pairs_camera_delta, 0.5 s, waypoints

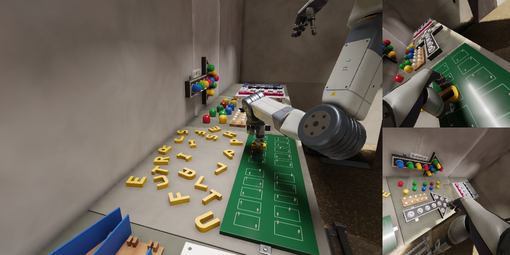R 486 -408 930, 3 94 35, -25 -33 91, 96, tips 15 -12 123, 21 106 124, 4 106 125, -13 107 122, -28 104 102. L 285 66 908, 5 94 33, -35 33 -88, 35, tips 16 -20 124, 24 -70 125, 6 -70 124, -10 -43 56, -22 -42 51. Base. Camera 413, -3 -94 -34

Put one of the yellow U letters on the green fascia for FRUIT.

R: position x=-1 y=+0 z=+2 rotation rx=-0.1 ry=+0.0 rz=+0.0 | L: position x=+0 y=-2 z=-1 rotation rx=-0.4 ry=+0.1 rz=+0.0 grip=+10 thumb thumb_x=+0 thumb_y=+4 thumb_z=+0 index index_x=+0 index_y=-5 index_z=+0 middle middle_x=+0 middle_y=-5 middle_z=+0 ring ring_x=+0 ring_y=+0 ring_z=+1 little little_x=+1 little_y=+1 little_z=+1 | base forward=+0 left=+0 turn_left=+0.0
